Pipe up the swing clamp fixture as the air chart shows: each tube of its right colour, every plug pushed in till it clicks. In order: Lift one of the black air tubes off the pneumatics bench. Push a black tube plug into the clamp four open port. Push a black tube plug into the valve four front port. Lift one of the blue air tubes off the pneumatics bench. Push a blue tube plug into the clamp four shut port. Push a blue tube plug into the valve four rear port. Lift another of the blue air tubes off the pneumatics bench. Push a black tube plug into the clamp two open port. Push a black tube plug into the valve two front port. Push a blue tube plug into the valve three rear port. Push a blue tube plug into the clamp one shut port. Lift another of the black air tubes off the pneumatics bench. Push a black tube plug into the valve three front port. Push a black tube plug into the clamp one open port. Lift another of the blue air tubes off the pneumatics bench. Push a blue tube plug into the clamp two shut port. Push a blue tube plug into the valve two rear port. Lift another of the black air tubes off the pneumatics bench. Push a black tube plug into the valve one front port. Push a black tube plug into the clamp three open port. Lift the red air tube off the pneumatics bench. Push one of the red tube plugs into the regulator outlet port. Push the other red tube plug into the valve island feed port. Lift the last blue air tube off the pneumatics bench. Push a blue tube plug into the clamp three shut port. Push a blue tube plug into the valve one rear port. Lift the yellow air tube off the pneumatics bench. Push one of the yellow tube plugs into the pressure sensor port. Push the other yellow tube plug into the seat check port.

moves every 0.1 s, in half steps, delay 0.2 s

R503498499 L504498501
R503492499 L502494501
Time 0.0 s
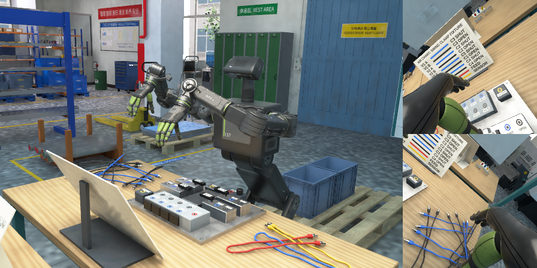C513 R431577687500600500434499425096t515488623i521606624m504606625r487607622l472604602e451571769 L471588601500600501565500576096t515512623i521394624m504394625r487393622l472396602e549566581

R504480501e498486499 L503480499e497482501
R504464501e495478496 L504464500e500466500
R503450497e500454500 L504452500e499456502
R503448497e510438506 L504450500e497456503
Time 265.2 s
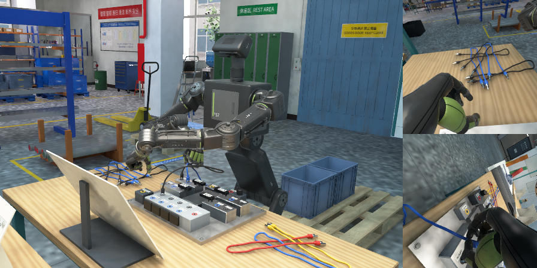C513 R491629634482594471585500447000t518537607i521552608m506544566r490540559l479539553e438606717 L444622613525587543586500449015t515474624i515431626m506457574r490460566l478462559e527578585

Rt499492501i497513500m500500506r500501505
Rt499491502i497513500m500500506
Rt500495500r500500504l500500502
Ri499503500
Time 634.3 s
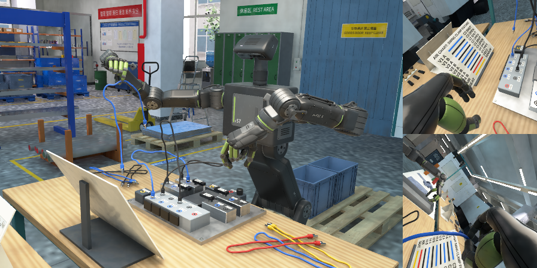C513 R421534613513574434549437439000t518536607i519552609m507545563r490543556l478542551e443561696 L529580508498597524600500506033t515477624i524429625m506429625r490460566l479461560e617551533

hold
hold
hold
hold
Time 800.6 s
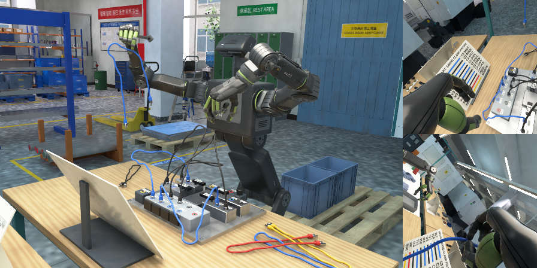C513 R428504629502574433532436430000t517534607i520550608m507545563r490543556l478542551e427538728 L516551530498597524600500507033t515477625i523429626m507429625r490459566l478461559e590530568

hold
R503500503500498500500 Lt500501500i500499500m500499500
R507500505500494500500
R509498504500492500500
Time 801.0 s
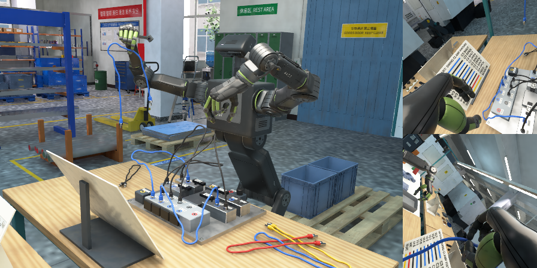C513 R428504629502574433532436430000t517534607i520550608m507545563r490543556l478542551e426538728 L516551530498597524600500507034t515477625i523429626m507429625r490459566l478461559e590530568

R511498504499490502500 L500496506
R515500506501488503500 L489494524
R517502507502484501500 L475490542
R519502505502482501500 L462486560
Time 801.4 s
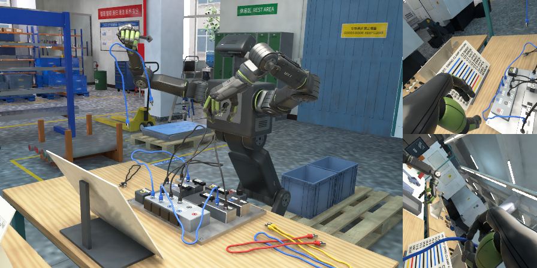C513 R431504629508574434539437433000t517534607i520550608m507545563r490543556l478542551e426539726 L514551533498597524600500507035t515478625i523428626m507428625r490459566l478461559e591530568

R523504507502480501500 L450484573500498500500
R527504508502476501500 L445482580e497480507
R528504506499474502500 L447482582499498502500
R532506506501474503500 L447484582
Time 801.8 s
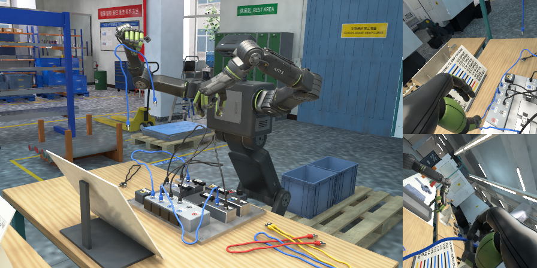C513 R436506630516575436548438439000t517534607i520550608m507545563r490543556l478542551e426540722 L505548546498597524600500508035t515478625i523428626m507428625r490459566l478461559e591528569

R532506506502474501500 L447486582502498501500
R532506506502472501500 L449488583502496501500e478478507
R532508506501472503500 L450492584e477474508
R534508507501474503500 L450496586e473476509
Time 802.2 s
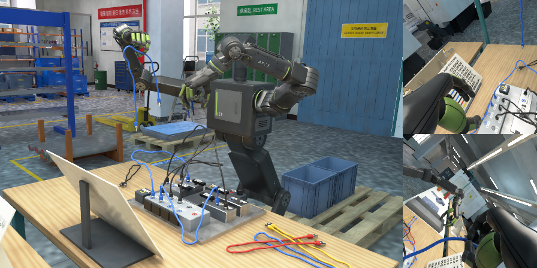C513 R443507631528576441560439449000t517534607i520550608m507545563r490543556l478542551e426541717 L493546564498597524599500510035t515478625i523428626m507428625r490459566l478461559e588524570

R536508507502474501500 L452502586499498502500
R536510506502474501500 L454508585
R536510506501474503500 L455512583502498501500
R536510506501472503500e504500474 L457520584502498501500e463478513
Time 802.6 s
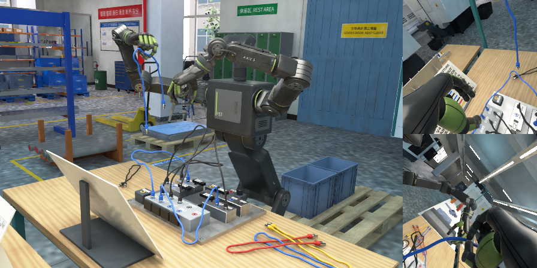C513 R450510632538577449570440462000t517534607i520550608m507545563r490543556l478542551e426542711 L483546582497597523599500512035t515478625i523428626m507428625r490459566l478461559e582519572

R535510505502472501500 L461530584500498500500e462476515
R535508505502476501500 L465540579499498502500e463482513
R532508506501478503500 L468550576499498502500
R530508505501480503500 L473558569500498500500
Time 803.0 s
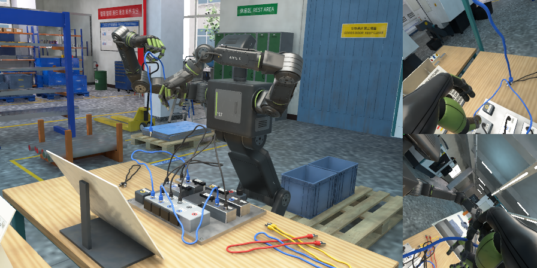C513 R458512633546578458577441476000t517534607i520550608m507545563r490543556l478542551e427543706 L473553600497597524599500514035t515478625i523428626m507428625r490459566l478461559e574514575

R526508504502484501500 L478564562
R521506502502486501500 L484564552502498501500
R518504503500488500500 L490558543e468494511
R516502504500492500500e504512480 L494548532499498502500
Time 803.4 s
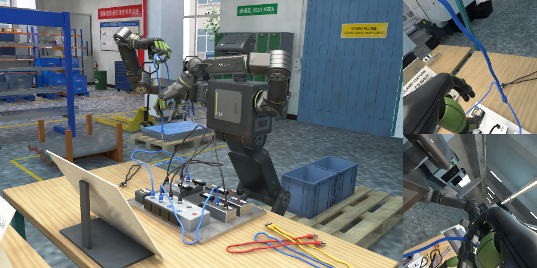C513 R463515634550579465580442486000t517534607i520550608m507545563r490543556l478542551e428544702 L468567613497597524599500515035t515478625i523428626m507428625r490459566l478461559e566513577

R512502502501494503500e505512482 L497534525
Re504504484 L499518513
R504498500500500500500
hold
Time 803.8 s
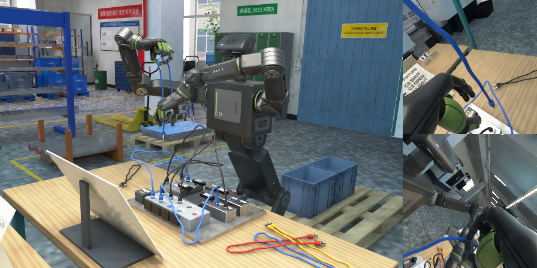C513 R465515635551579467582443489000t518534607i520550608m507545563r490543556l478542551e428545698 L466575618496597524599500516035t515478625i523428626m507428625r490459566l478461559e561511580

hold
R503498503
hold
L504496501
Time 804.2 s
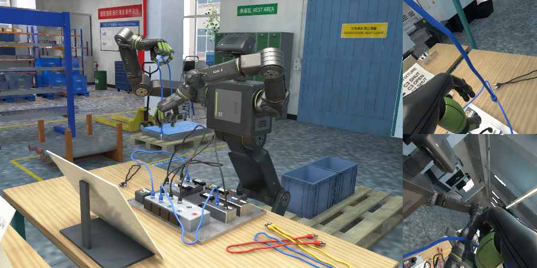C513 R465516634552579467581443489000t517534607i520550608m507545563r490543556l478542551e428546698 L466576618496597524599500516035t515478625i523428626m507428625r490459566l478461559e561511580

hold
hold
hold
hold
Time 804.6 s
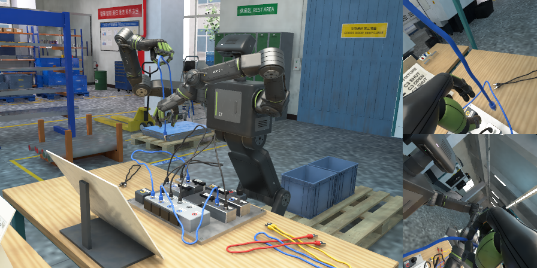C513 R465516635552579467581443489000t518534607i520550608m507545563r490543556l478542551e428546699 L467575618496597524599500516035t515478625i523428626m507428625r490459566l478461559e561511580

hold
hold
hold
hold
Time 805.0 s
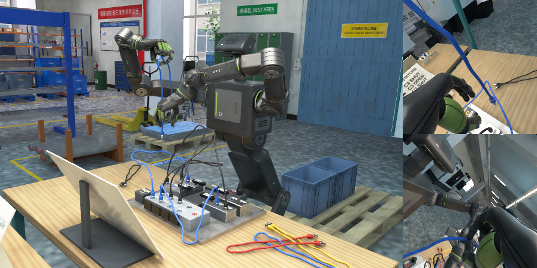C513 R465516635552579467581443489000t517534607i520550608m507545563r490543556l478542551e428546699 L467575618496597524599500516035t515478625i523428626m507428625r490459566l478461559e561511580

hold
hold
hold
hold
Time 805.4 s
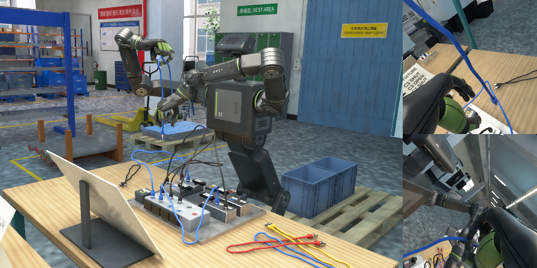C513 R465516635552579467581443489000t518534607i520550608m507545563r490543556l478542551e428546699 L467575618496597524599500516035t515478625i523428626m507428625r490459566l478461559e561511580

hold
hold
hold
hold
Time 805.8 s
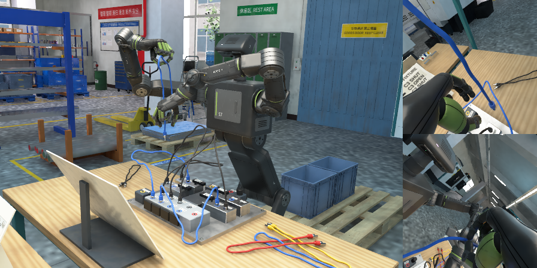C513 R465516635552579467581443489000t518534607i520550608m507545563r490543556l478542551e428546699 L467575618496597524599500516035t515478625i523428626m507428625r490459566l478461559e561511580

hold
hold
hold
hold
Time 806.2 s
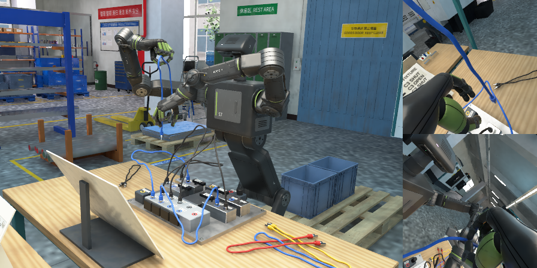C513 R465516635552579467581443489000t517534607i520550608m507545563r490543556l478542551e428546699 L467575618496597524599500516035t515478625i523428626m507428625r490459566l478461559e561511580

hold
hold
hold
hold
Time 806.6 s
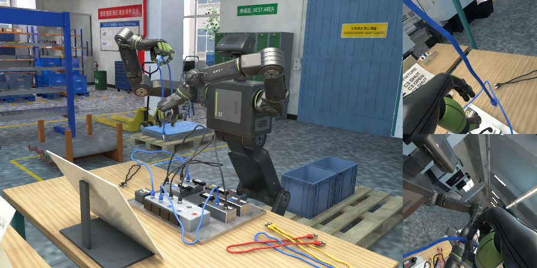C513 R465516635552579467581443489000t518534607i520550608m507545563r490543556l478542551e428546699 L467575618496597524599500516035t515478625i523428626m507428625r490459566l478461559e561511580

hold
hold
hold
hold
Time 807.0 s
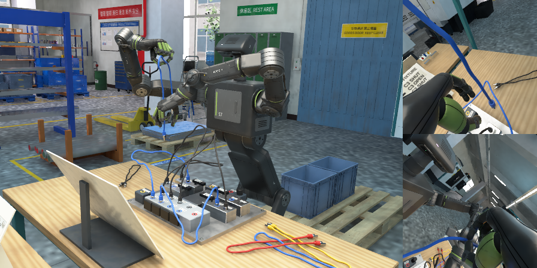C513 R465516635552579467581443489000t517534607i520550608m507545563r490543556l478542551e428546699 L467575618496597524599500516035t515478625i523428626m507428625r490459566l478461559e561511580

hold
hold
hold
hold
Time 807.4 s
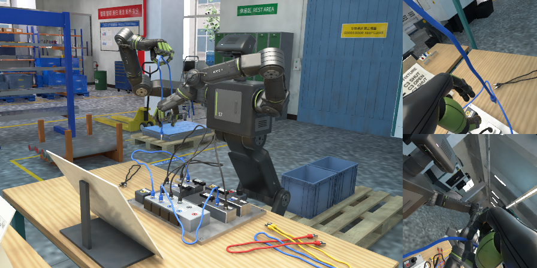C513 R465516635552579467581443489000t517534607i520550608m507545563r490543556l478542551e428546699 L467575618496597524599500516035t515478625i523428626m507428625r490459566l478461559e561511580

hold
hold
hold
hold
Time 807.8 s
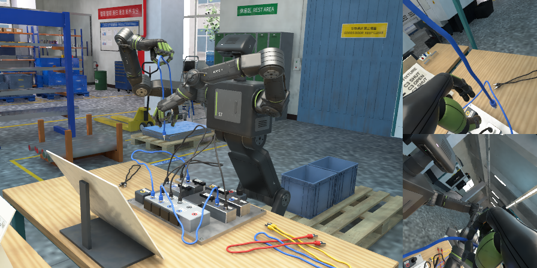C513 R465516635552579467581443489000t517534607i520550608m507545563r490543556l478542551e428546699 L467575618496597524599500516035t515478625i523428626m507428625r490459566l478461559e561511580

hold
hold
hold
hold
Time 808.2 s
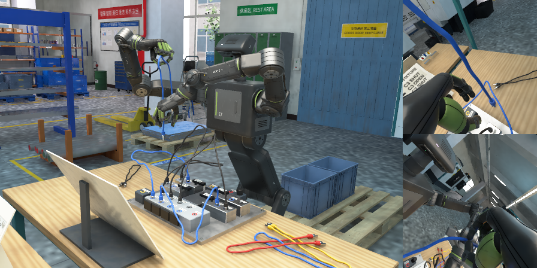C513 R465516635552579467581443489000t518534607i520550608m507545563r490543556l478542551e428546699 L467575618496597524599500516035t515478625i523428626m507428625r490459566l478461559e561511580

hold
hold
hold
hold
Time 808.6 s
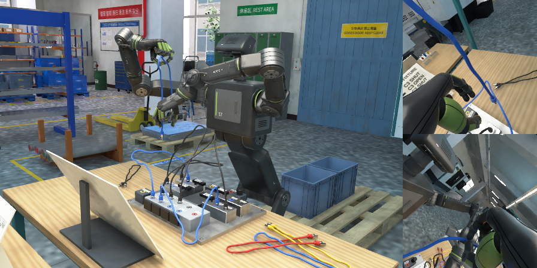C513 R465516635552579467581443489000t518534607i520550608m507545563r490543556l478542551e428546699 L467575618496597524599500516035t515478625i523428626m507428625r490459566l478461559e561511580

hold
hold
hold
hold
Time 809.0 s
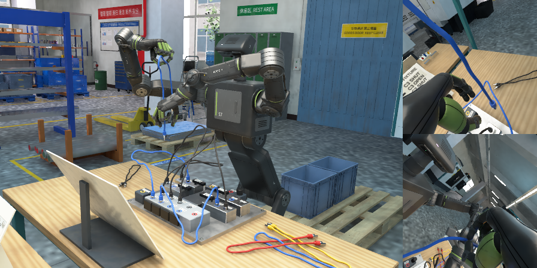C513 R465516635552579467581443489000t518534607i520550608m507545563r490543556l478542551e428546699 L467575618496597524599500516035t515478625i523428626m507428625r490459566l478461559e561511580

hold
hold
hold
hold
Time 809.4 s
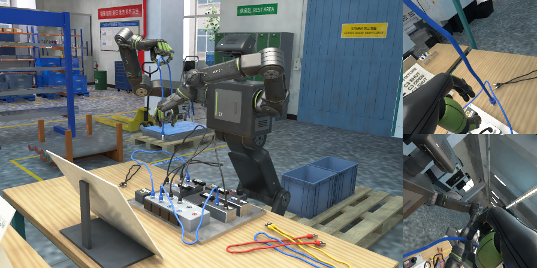C513 R465516635552579467581443489000t518534607i520550608m507545563r490543556l478542551e428546699 L467575618496597524599500516035t515478625i523428626m507428625r490459566l478461559e561511580

hold
hold
hold
hold
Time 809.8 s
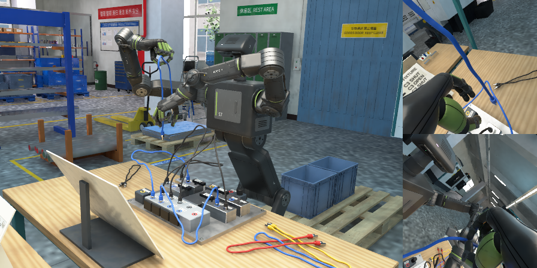C513 R465516635552579467581443489000t517534607i520550608m507545563r490543556l478542551e428546699 L467575618496597524599500516035t515478625i523428626m507428625r490459566l478461559e561511580

hold
hold
hold
hold
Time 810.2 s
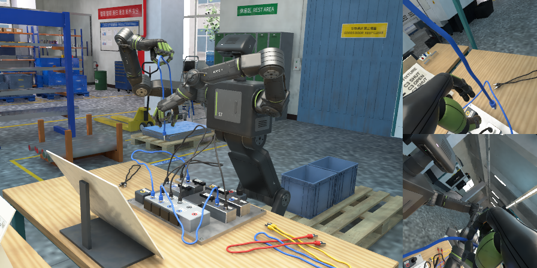C513 R465516635552579467581443489000t518534607i520550608m507545563r490543556l478542551e428546699 L467575618496597524599500516035t515478625i523428626m507428625r490459566l478461559e561511580

hold
hold
hold
hold
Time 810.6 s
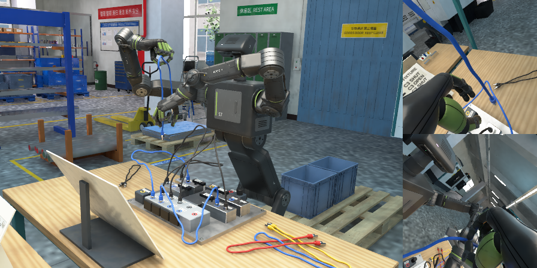C513 R465516635552579467581443489000t517534607i520550608m507545563r490543556l478542551e428546699 L467575618496597524599500516035t515478625i523428626m507428625r490459566l478461559e561511580

hold
hold
hold
L498514516
